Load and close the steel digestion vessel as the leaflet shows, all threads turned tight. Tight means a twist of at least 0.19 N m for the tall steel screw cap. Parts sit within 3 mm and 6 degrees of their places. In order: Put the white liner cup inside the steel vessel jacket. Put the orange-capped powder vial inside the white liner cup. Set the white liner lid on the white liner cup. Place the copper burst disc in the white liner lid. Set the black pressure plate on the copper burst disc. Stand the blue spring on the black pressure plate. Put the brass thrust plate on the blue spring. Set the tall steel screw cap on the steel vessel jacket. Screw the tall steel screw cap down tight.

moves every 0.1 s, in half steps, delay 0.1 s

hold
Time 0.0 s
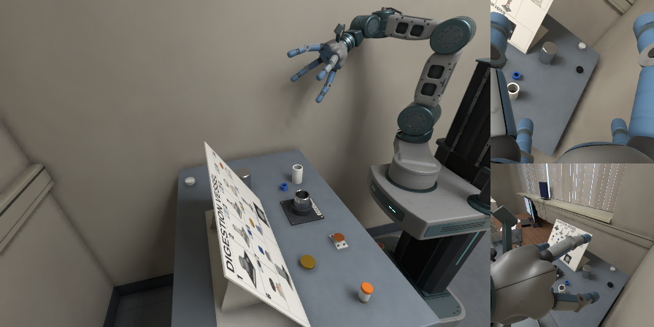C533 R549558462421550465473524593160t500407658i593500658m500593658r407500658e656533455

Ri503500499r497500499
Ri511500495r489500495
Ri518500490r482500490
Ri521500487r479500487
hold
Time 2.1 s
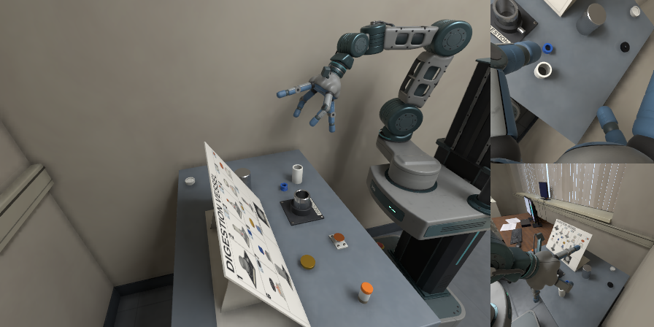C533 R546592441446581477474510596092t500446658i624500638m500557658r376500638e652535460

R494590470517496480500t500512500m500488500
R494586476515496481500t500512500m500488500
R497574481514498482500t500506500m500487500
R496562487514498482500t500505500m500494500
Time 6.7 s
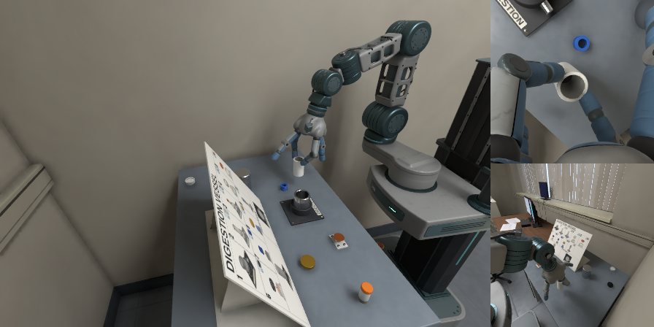C533 R540617427471595487460500592032t500475657i602500654m500526657r396500653e624533459

R492452405500484500500
R489470399500484500500i498500501r501500500
R489484402500486500500r502500501
R493496418500486500500
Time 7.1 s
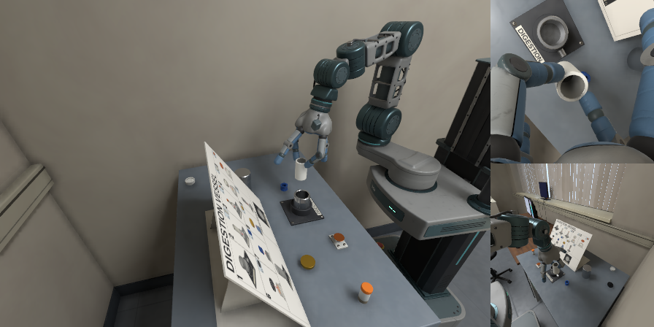C533 R539608407473595485450500587032t500475657i598500655m500526657r400500655e617533456

R495506435500486500500r503500501
R496512457499488501500
R497514476499490501500
R500508492
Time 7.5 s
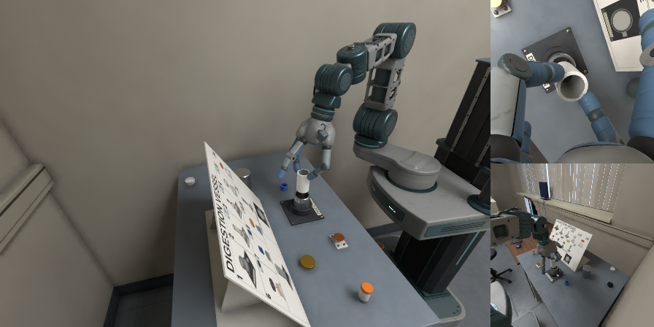C533 R537610394474595482442500581032t500475657i598500656m500526657r403500656e609533451

hold
R500500500
hold
hold
R500506503501500501500
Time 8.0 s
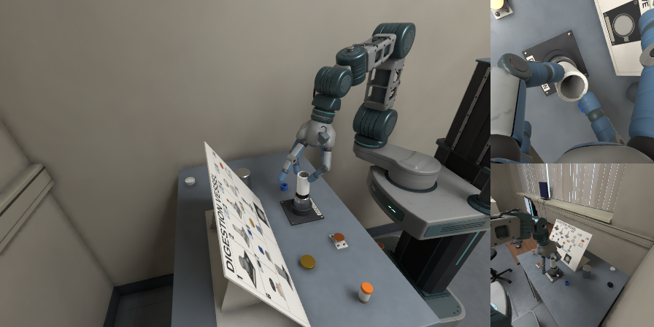C533 R537610394474595482441500581032t500475657i598500656m500526657r403500656e609533450

R500514503
R500516500501500501500
R500514500
R501518499
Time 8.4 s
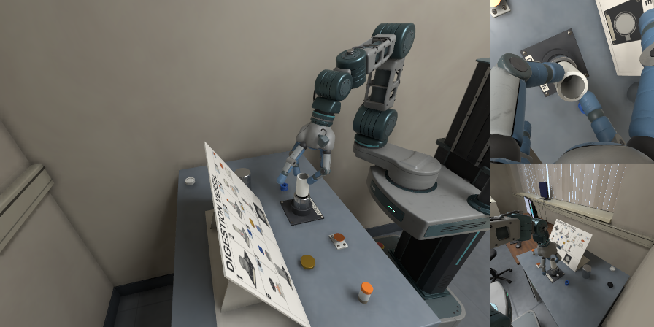C533 R537613394473595482441499581032t500475657i598500656m500526657r403500656e608533450

R501524501
R500528500
R500534500
R500534500
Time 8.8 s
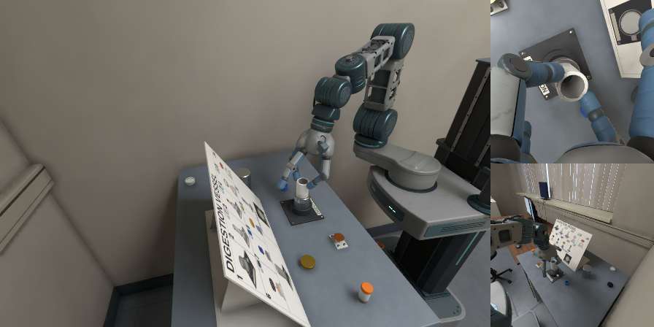C533 R537618394473595482441498581032t500475657i598500656m500526657r403500656e607534449

R500532500
R500524500
R500518500
R500512500
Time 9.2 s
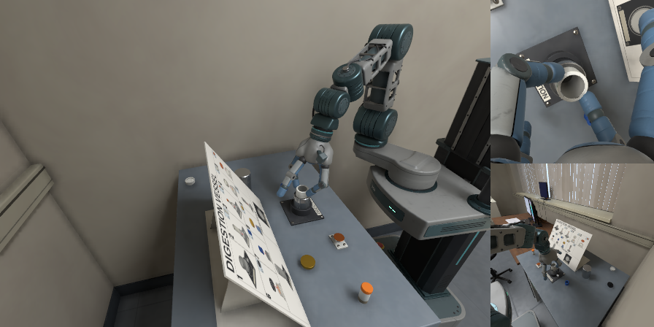C533 R537624394473595482441498581032t500475657i598500656m500526657r403500656e606534448

R500506500
hold
hold
Rt500506498m500488495
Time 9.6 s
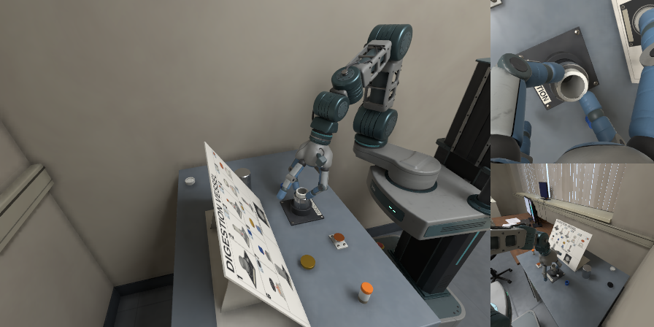C533 R537626394473595482441498581033t500474657i598500656m500526657r403500656e605534447

Rt500502499m500496498
Rt500499500m500501500
Rt500497500m500503500
R501490499500496500500t500495500m500505500
R503480492500492500500
R508470476500488500500t500498500i502500499r498500499
R515468457500486500500t500499500i514500492m500502500r487500493
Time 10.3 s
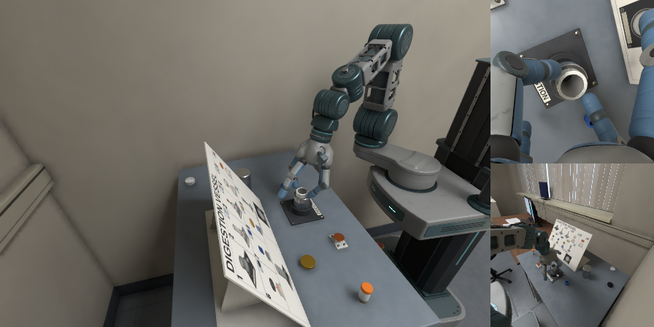C533 R538623393474595481438499578043t500469657i598500656m500531657r403500656e606534448

R523468430500486500500t500499500i517500490r482500489
R528472412500486500500i520500487
R532482401499484499500i514500490r487500491
R536488397499484499500i510500492r491500494
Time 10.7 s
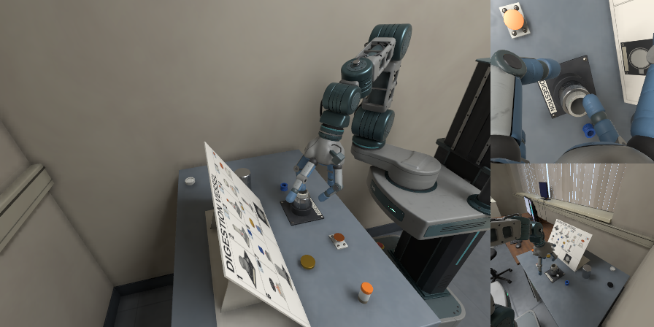C533 R543617377476595479430499571045t500468657i616500645m500532658r387500646e602534443

R536492394499484501500i506500495r493500495
R536498394499482501500t500499501r494500495
R536502394497482500500i502500498
R535506395499484499500
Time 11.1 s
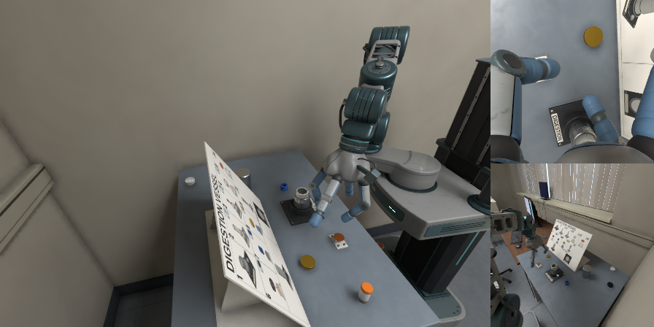C533 R550615357479595476422499563045t500468657i623500639m500532658r379500641e598534434

R535510398500484500500i501500499
R532512404499484501500
R527514419497486500500
R521518437497486500500
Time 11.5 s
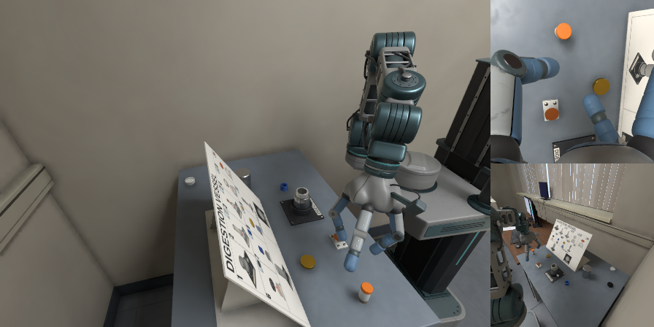C533 R558618333483595473415499552046t500467658i624500638m500532658r376500639e592537415

R512518460497488500500e496516471
R508516479497490500500
R503510494497494500500
R500504497
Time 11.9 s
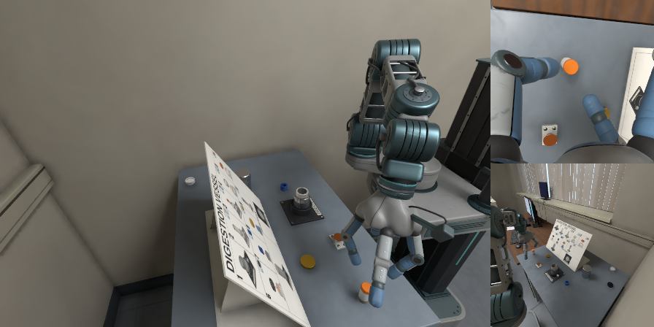C533 R561621325485594470411500545046t500467658i624500638m500532658r376500639e591539410

hold
hold
R496516496
R493532490
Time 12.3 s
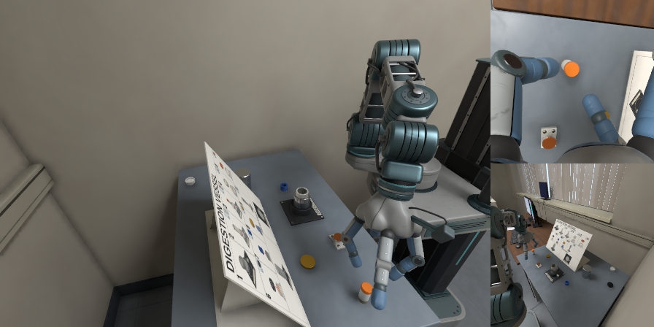C533 R560622325485594470411500545046t500467658i624500638m500532658r376500639e591540410

R492540485
R492538488
R493532493
R496526496
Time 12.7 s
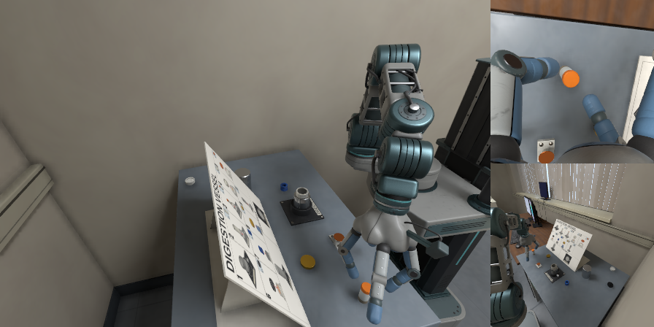C533 R559630322485594470411500545046t500467658i624500638m500532658r376500639e589542405

R499518499
R500510500
R500504500
hold
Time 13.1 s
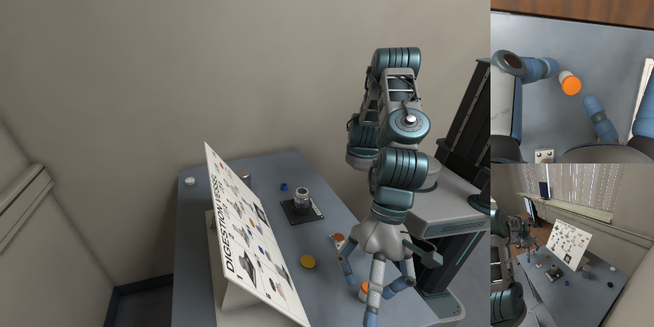C533 R558633322485594470411500545046t500467658i624500638m500532658r376500639e589543404

hold
hold
Rt500506500m500495500
hold
Rt500506500m500495500
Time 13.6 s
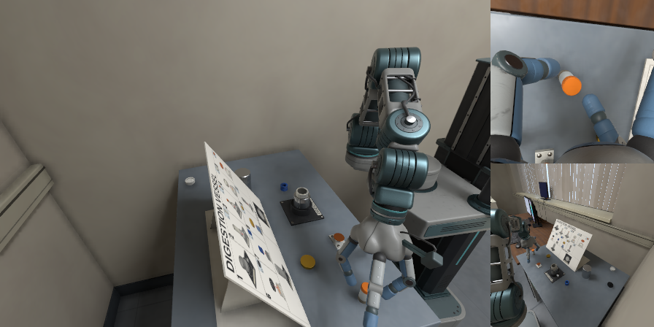C533 R558634322485594470411500545042t500470658i624500638m500530658r376500639e589543404

Rt500506500m500495500
Rt500506500m500495500
Rt500506500m500495500
Rt500506500m500495500
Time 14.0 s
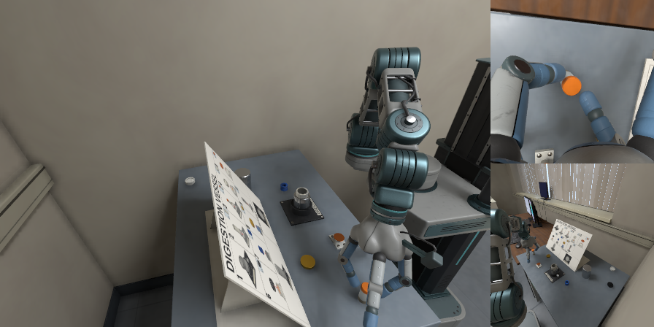C533 R558633322485594470411500545027t500478658i624500638m500524658r376500639e589543404

Rt500506500m500495500
Rt500506500m500495500
Rt500502499m500499499
Rt500504497i499500501m500494497
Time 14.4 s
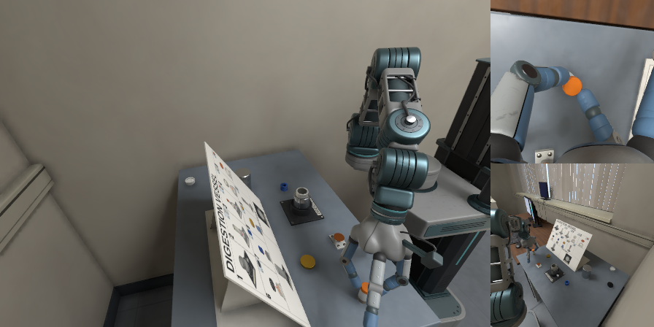C533 R558633322485594470411500545020t500483659i624500638m500521658r376500639e589543404

Rt500506496i496500503m500489494r504500503
Rt500508496i493500506m500486494r507500506
Rm500487494
R500494500500502500500i493500505r507500505
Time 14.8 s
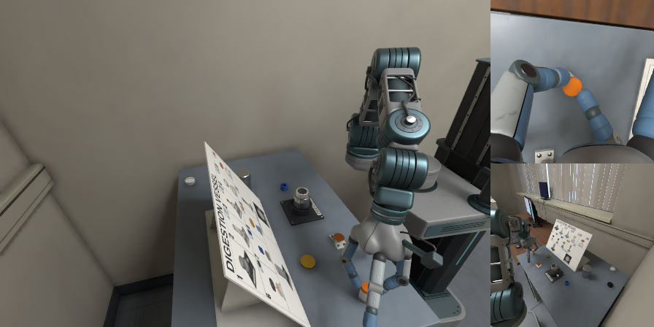C533 R558633322485594470411500545018t500483657i619500642m500520657r381500642e589543404

R501484501500506500500i493500505r507500505
R500470506500508500500i493500505r507500505
R496454514500510500500i493500505r507500505
R490442531500512500500i493500505r507500505
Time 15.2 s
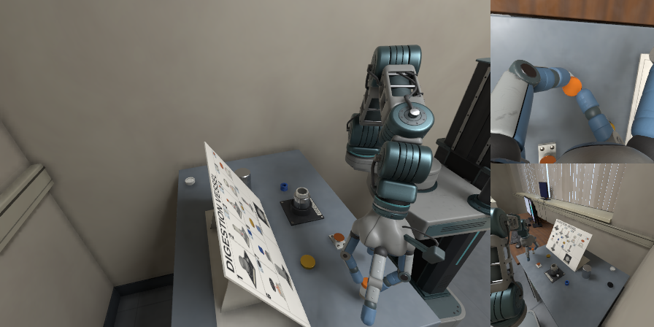C533 R558627323484594471413500550018t500483657i611500649m500520657r389500649e590541407

R485434552501512501500i493500504r507500504
R480436573501514501500i493500504r507500504
R475444585501514499500
R473456595501514499500i494500503r505500503
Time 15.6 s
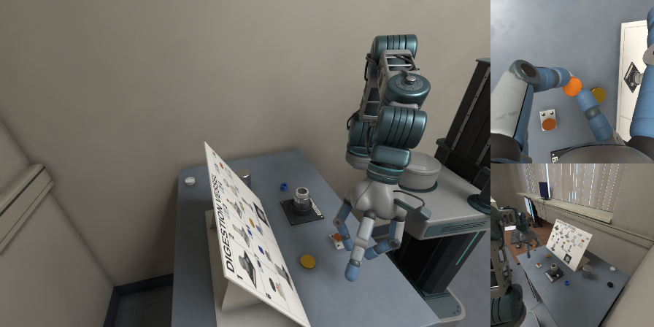C533 R554614338480594472419500558018t500483657i603500653m500520657r397500653e593536420

R470464600500516500500
R470472603500516500500
R470478603501516499500i497500501
R470484603503514500500
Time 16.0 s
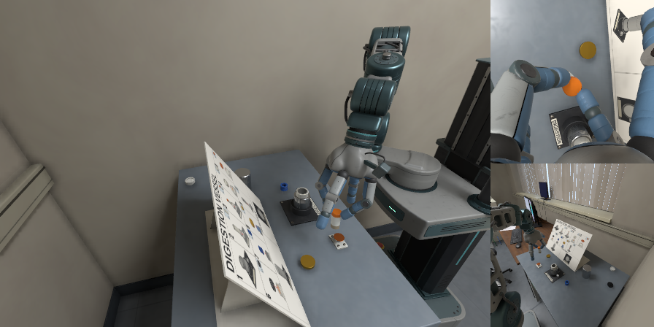C533 R548608360478594475426500567018t500483657i599500655m500520657r400500655e599534437

R468490605503514500500
R470496603501514499500
R471500599500516500500
R475506588500514500500
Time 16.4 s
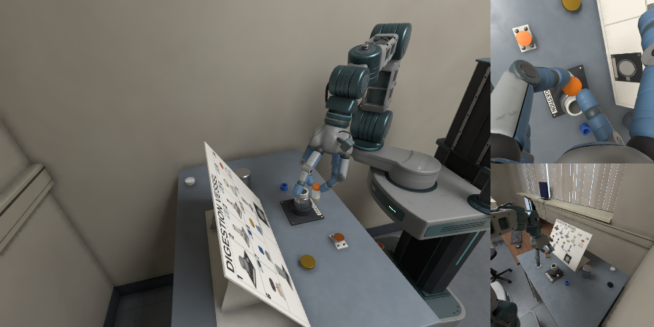C533 R541606382475594477433500575018t500483657i597500656m500520657r400500655e606533448

R480510573501512499500
R483514550503512500500
R490516531501510501500
R495512515500508500500
